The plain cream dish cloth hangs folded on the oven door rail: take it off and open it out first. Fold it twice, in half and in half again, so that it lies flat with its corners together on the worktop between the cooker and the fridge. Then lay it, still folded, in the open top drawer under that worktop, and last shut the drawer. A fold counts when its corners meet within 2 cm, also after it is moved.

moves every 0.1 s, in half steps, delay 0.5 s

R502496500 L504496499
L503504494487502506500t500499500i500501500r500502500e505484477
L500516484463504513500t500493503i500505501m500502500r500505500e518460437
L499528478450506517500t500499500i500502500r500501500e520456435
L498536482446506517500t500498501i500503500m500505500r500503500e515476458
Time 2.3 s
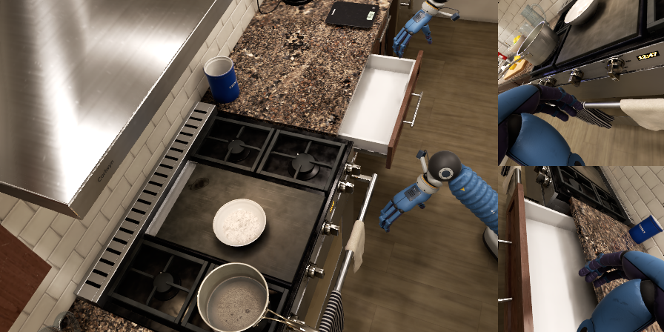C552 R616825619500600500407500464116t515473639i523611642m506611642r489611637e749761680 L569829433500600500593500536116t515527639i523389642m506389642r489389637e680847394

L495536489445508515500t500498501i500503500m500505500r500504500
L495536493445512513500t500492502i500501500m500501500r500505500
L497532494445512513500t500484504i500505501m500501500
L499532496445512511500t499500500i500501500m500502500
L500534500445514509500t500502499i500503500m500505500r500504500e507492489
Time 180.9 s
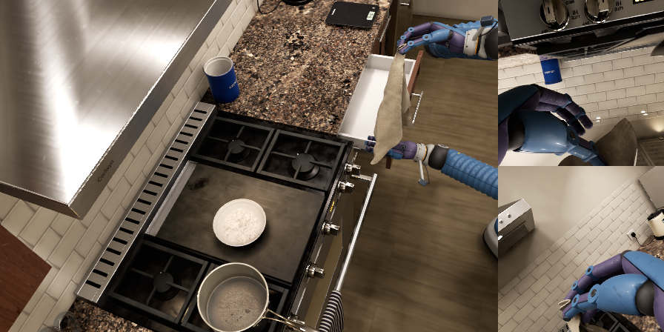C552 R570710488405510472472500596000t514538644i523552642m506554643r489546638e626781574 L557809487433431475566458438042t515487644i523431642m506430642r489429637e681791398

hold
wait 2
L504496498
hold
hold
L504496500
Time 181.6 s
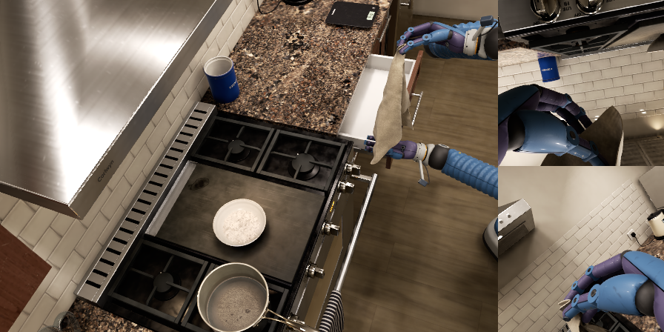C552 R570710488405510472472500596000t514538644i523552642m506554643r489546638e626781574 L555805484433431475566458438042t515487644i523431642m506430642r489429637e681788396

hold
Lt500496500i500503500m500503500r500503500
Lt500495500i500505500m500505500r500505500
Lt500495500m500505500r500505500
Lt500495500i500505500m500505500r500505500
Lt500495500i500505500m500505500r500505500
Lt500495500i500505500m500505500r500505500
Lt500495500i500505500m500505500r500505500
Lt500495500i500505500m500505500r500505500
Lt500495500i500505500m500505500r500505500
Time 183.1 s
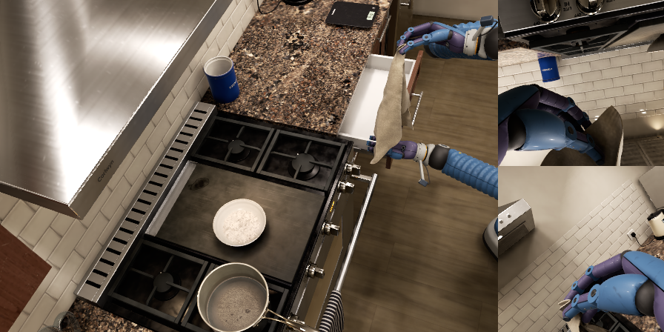C552 R570710488405510472472500596000t514538644i523552642m506554643r489546638e626781574 L556805484433431475566458438017t515474644i523443642m506443642r489442637e681788396

Lt500495500i500506500m500505500r500505500
Lt499500500i499507499m500506499r500505500
Li499507499m500507499r500505500
Lt501489499i498506496m500504497
Lt502477498i496510494m499505496
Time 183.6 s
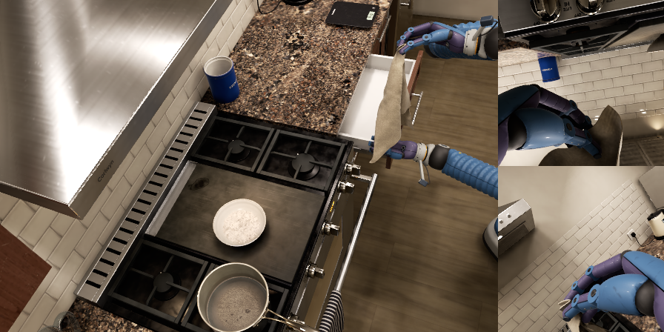C552 R570710488405510472472500596000t514538644i523552642m506554643r489546638e626781574 L556805484433431475566458438002t515467644i523450642m506450642r489450638e681788396

Lt503468495i495514492m499508495
Lm499509495
hold
hold
hold
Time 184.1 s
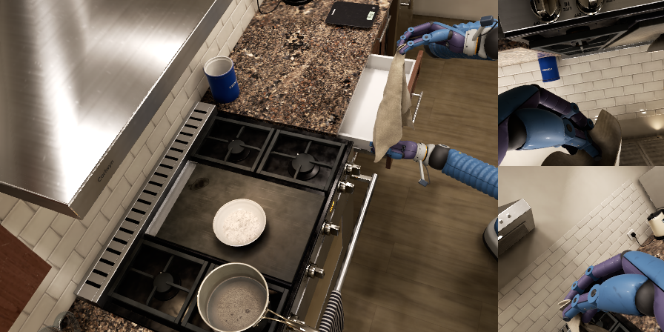C552 R570710488405510472472500596000t514538644i523552642m506554643r489546638e626781574 L556805484433431475566458438000t514468644i524455643m506455644r489458638e681788396

R504500506 L504492498498500498500
R504518538500506502500e506520540 L505474490490504493500
R506536576498510504500 L507454480481508487500
R507546594498510504500e518560575 L509442476479510483500
R505550594500510504500e522568573 L511444477477510481500
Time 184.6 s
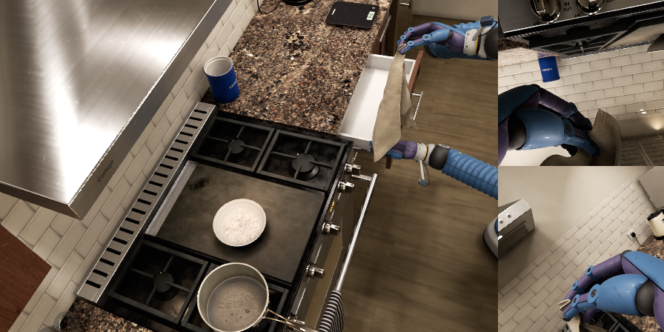C552 R570710488405510472472500596000t514538644i523552642m506554643r489546638e626781574 L556805484433431475566458438000t513465644i522453643m505453643r489458638e681788396

R503550592500512504500e526560575 L509444476477510481500
R504550588500512504500e530548579 L511442475477510481500
R506556576498510504500e532544572 L517440477477512481500
R505560562498510504500e531558554 L521436479477512481500
R502564546e531586524 L523432479475512479500
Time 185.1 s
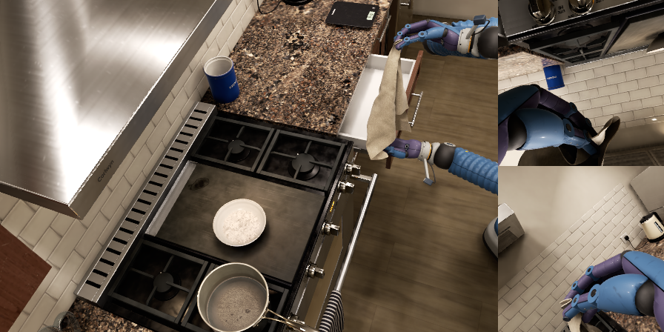C552 R570717502403508477477500597000t514538644i523552642m506554643r489546638e628788586 L556798481426435486559446440000t513465644i522453643m505453643r489458638e684776388

R502570532500504502500e534604506 L523430479473512477500
R501574526500504504500e538608496 L527428481473512475500
R501574524500504504500e542608492 L531426482473512475500
R503576522500504504500e547610488 L533426482473512477500
R503574518500504504500e551610481 L531426484473512477500
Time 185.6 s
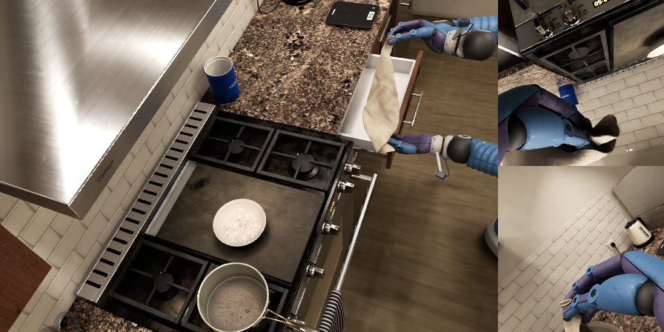C552 R570733525401504486486500599000t514538644i523552642m506554643r489546638e636802606 L559784477415448507542425450000t513465644i522453643m505453643r489458638e692746380

R503574510500504504500e553606471 L529432486473512475500
R504574502e554604463 L527436487473512477500
R508572494e552590465 L526442491477510481500
R509568484500498502500e545564486 L524452495481508483500
R509564476500494502500e538542500 L522458497483508485500
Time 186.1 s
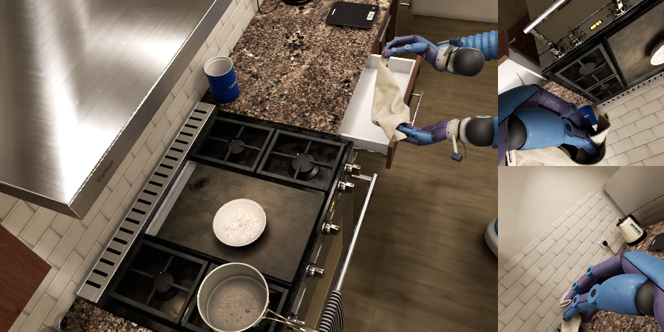C552 R570754533401502489489500599000t514538644i523552642m506554643r489546638e647830606 L566767473409471528519407468000t513465644i522453643m505453643r489458638e708704388

R510564469498494500500e534534502 L522458499483508487500e523464551
R512564465498494500500e530532500 L522460501483506487500e518474541
R512564463500494500500e530530500 L522464501483506487500e514480533
R512564463502494500500e530530500 L522466501483508487500e509486526
R510558467500494500500e528526501 L520464501485508489500e509490518
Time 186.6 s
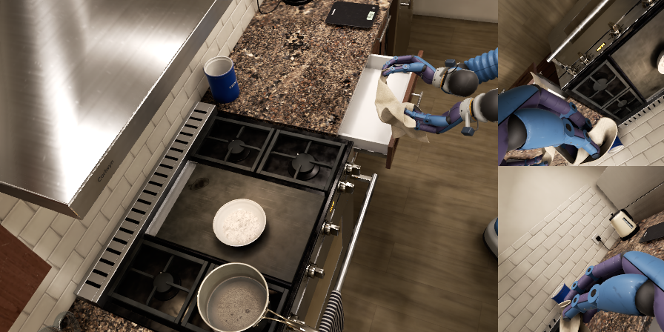C552 R571774534401500489489500599000t514538644i523552642m506554643r489546638e661855600 L573753471409497542499401489000t513465644i522453643m505453643r489458638e724676409

R507536480e518518501 L514478499492504492500e499498510
R504510494500498500500e508508500 L506488500e492504504
Re502502500 Li497517491e488506503
L502498500500500500500
Lt504471495
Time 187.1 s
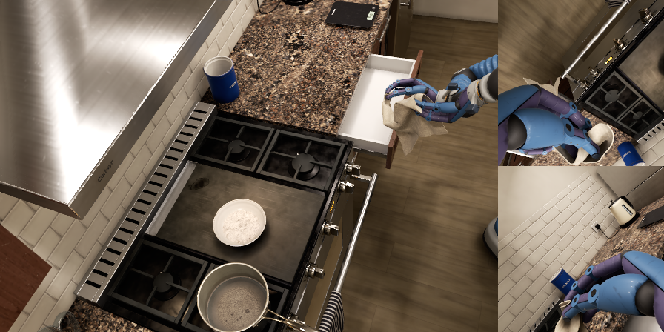C552 R573793524401500484484500599000t514538644i523552642m506554643r489546638e669863600 L578745472413515547486401505000t513465644i522453643m505453643r489458638e731667419

Li495514493
R504494496
R506494494 L504496498i495514493
hold
hold
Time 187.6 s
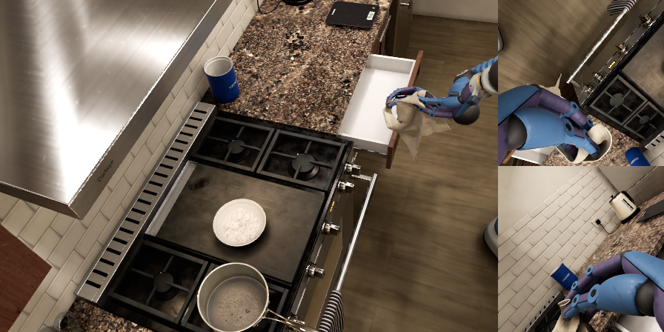C552 R574798522402500482482500598000t514538644i523552642m506554643r489546638e671865600 L580743472415520548482402509000t513464644i524455642m505453643r489458638e732666420

hold
hold
hold
hold
hold
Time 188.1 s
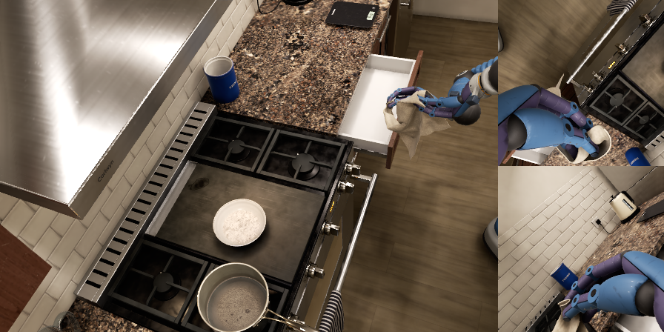C552 R574797521402500482482500598000t514538644i523552642m506554643r489546638e671865600 L580743472415520548483402509000t513463644i523455642m505453643r489458638e732666420

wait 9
Rt502516497i498490495m500493496r500502500
Rt501501500i500498498m500498498r500507500
Rt501490501i500504500m500502499r500510500
Rt501488501i500505500m500503499r500508500
Rt501489500
Rt500496500
hold
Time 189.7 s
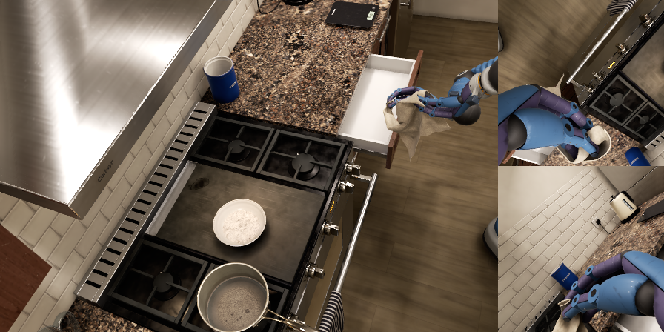C552 R574797521402500482482500598000t514538644i523552642m506554643r489547638e671865600 L580743472415520548483402509000t513463644i523455642m505452643r489458638e732666420

Rt500499500i500502500m500502500r500502500
Rt500495500i500505500m500505500r500506500
Rt500493500i500507500m500507500r500508500
hold
hold
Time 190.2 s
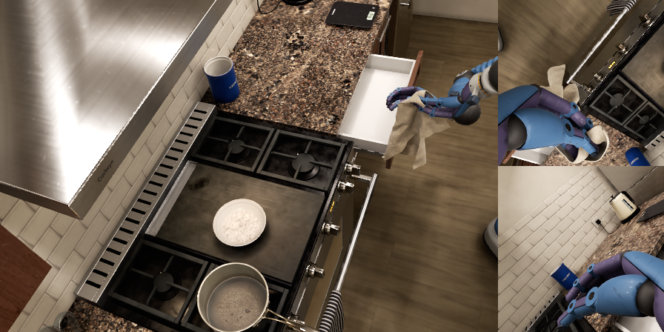C552 R574797521402500482482500598016t515525644i523557642m506557642r489557638e671865600 L580743472415520548483402509000t513463644i523455642m505452643r489458638e732666420

hold
R504494502t500499500i500501500m500501500r500501500 L504496498498500498500
R517490515500500504500 L502494500493498488500e485506519
R532484530499500510500t500498500i500501500m500501500 L502490502489496477500e478508533
R538482538497500514500m500501500 L502488504484494469500e470512538
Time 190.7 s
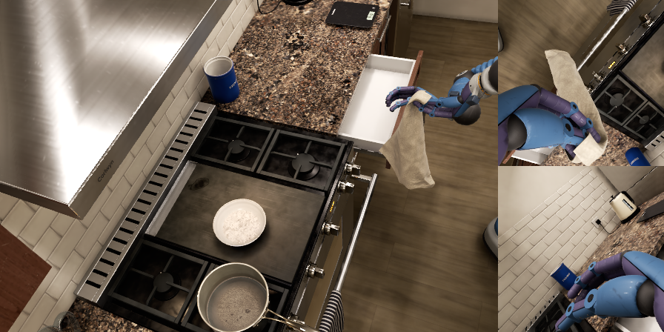C552 R574797521402500482482500598029t515520645i523564642m506564642r489565638e671865600 L580743472415520548483402509000t513463644i523455642m505452643r489458638e732666420

R538480540497500514500i500501500m500501500r500501500 L502488502482492467500e462518534
R540482538499500512500t500499500i500501500m500501500 L500490500484492467500e455524530
R540482538499500514500t500499500i500502500m500502500r500502500e536510536 L498490498484494467500e449532527
R538482536497500514500t500499500 L498490500484494467500e443538525
R536484534497500512500t500499500 L500492500484494471500e443542523
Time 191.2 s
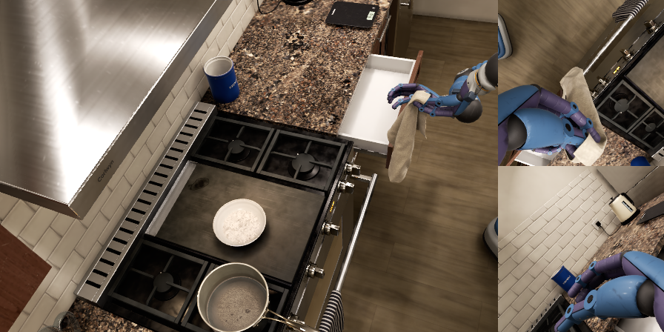C552 R576796524402498482482500598032t515518645i523565642m506565642r489566638e673866604 L579743472416527547476404512000t513463644i523455642m505452643r489458638e731666424

R525484525498500508500 L502494500489496481500e459532518
R512494507500500504500
hold
hold
hold
